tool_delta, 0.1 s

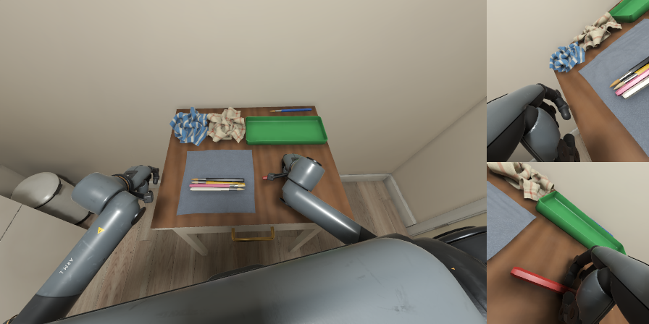R 159 635 364, 1 100 -1, 9 0 100, 0, tips 17 33 107, 25 55 109, 6 44 65, -13 42 58. L -294 577 279, -1 100 0, 4 0 -100, 12, tips 18 -27 107, 26 -66 109, 6 -44 75, -13 -40 66. Base. Head -13 56. Camera 1438, 0 83 55, 100 0 0

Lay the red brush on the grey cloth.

R500500490500500500499t501504499i500496498m500500501r500500500 L500500500500500500501t500500500i500500500m500500500r500500500 B500500500
